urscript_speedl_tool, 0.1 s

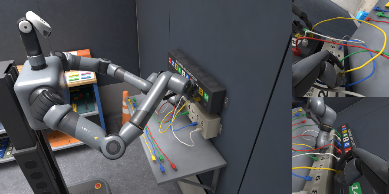R 206 585 869, 49 86 14, 6 -20 98, 10, tips 17 27 124, 25 65 125, 6 43 75, -13 40 66. L 167 751 1011, 48 87 14, -58 19 80, 10, tips 17 -28 123, 25 -65 125, 6 -44 75, -13 -40 67. Base. Camera 870, -2 55 84, 100 4 0

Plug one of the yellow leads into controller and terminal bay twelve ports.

speedl(in_tool([0.091, -0.036, -0.068, -0.08, -0.21, 0.00]), a=5) # right
rq_move(228) # right
set_thumb([0.000, 0.000, 0.000]) # right
set_index([0.000, 0.000, 0.000]) # right
set_middle([0.000, 0.000, 0.000]) # right
set_ring([0.000, 0.000, 0.000]) # right
speedl(in_tool([0.102, 0.035, -0.094, 0.11, -0.30, 0.00]), a=5) # left
rq_move(226) # left
set_thumb([0.000, 0.000, 0.000]) # left
set_index([0.000, 0.000, 0.000]) # left
set_middle([0.000, 0.000, 0.000]) # left
set_ring([0.000, 0.000, 0.000]) # left
set_base([0.000, 0.000, 0.00])
